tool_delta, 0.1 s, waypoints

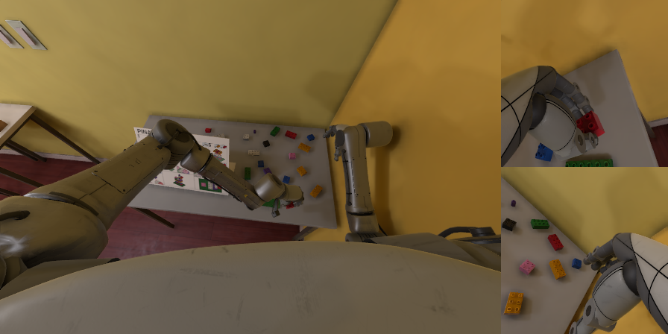R 344 627 460, 0 100 0, -7 0 100, 104, tips 9 -10 133, 25 112 135, 7 113 135, -11 113 131. L 173 771 253, 0 100 0, -98 0 -20, 25, tips 15 -30 134, 26 -72 135, 6 -72 135, -11 -45 63. Base. Camera 852, 0 87 50, 100 0 0

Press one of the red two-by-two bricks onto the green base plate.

R501500500500500500500 L452538506500500526485t504463485i498519494m499520492r500500499 B500500500
